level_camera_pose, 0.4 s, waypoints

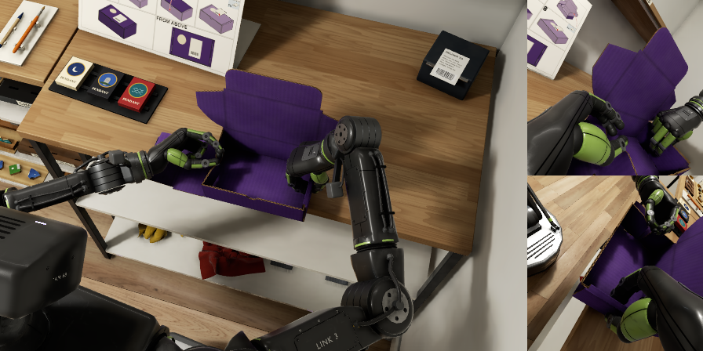R 103 1029 553, 19 98 -4, -94 19 29, 5, tips 15 38 122, 22 57 123, 7 58 122, -10 43 58, -21 40 55. L -92 999 607, 95 17 -26, -29 20 -93, 8, tips 19 -37 123, 23 -61 125, 7 -59 124, -10 -40 65, -22 -39 59. Base. Camera 1068, 1 87 49, 100 -1 0
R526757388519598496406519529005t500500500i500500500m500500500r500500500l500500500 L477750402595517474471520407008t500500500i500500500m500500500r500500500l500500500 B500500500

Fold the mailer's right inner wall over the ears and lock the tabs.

R526755388521597493407523530000t504531485i499489496m498487496r500500499l500501497 L477752402595518474471519406016t496507502i500501500m499497501
